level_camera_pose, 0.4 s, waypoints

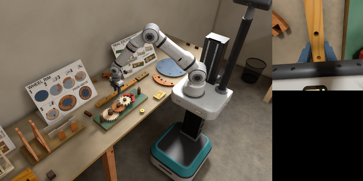R -144 1107 1208, 0 100 0, 71 0 -70, 31. Base. Camera 1113, 0 67 74, 100 0 0
R464777552500600500571500430031 B500500500

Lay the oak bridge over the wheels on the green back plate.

R466757543500600500572500430000
